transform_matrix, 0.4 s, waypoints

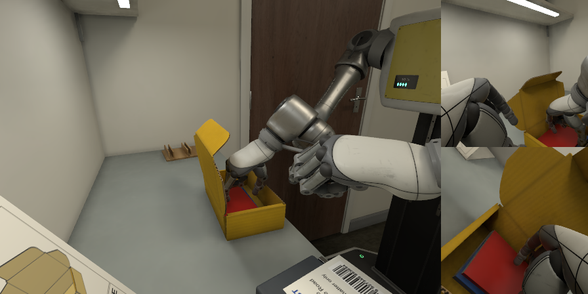R 687 -17 42, -1 -26 -97, 100 -4 0, 41, tips 12 11 133, 16 89 135, 7 47 80, -11 43 71. L 661 189 172, 6 -66 -75, -83 38 -40, 18, tips 15 -27 134, 16 -75 135, 7 -47 80, -11 -44 71. Base. Camera 892 441 343, -30 -90 -32, -95 32 -2
right matrix: 0.042 0.999 -0.012 0.687 0.965 -0.044 -0.258 -0.017 -0.258 0.000 -0.966 0.042; gripper: 0.041; thumb: 0.012 0.011 0.133; index: 0.016 0.089 0.135; middle: 0.007 0.047 0.080; ring: -0.011 0.043 0.071
left matrix: -0.549 -0.834 0.063 0.661 -0.647 0.376 -0.663 0.189 0.529 -0.405 -0.746 0.172; gripper: 0.018; thumb: 0.015 -0.027 0.134; index: 0.016 -0.075 0.135; middle: 0.007 -0.047 0.080; ring: -0.011 -0.044 0.071
base: 0.000 0.000 0.000

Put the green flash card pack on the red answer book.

right matrix: 0.063 0.996 0.065 0.683 0.965 -0.044 -0.260 -0.025 -0.256 0.079 -0.963 0.083; gripper: 0.034; thumb: 0.012 0.017 0.134; index: 0.016 0.084 0.135; middle: 0.007 0.047 0.079; ring: -0.011 0.043 0.070
left matrix: -0.549 -0.834 0.063 0.662 -0.648 0.376 -0.662 0.190 0.528 -0.404 -0.747 0.172; thumb: 0.015 -0.026 0.134
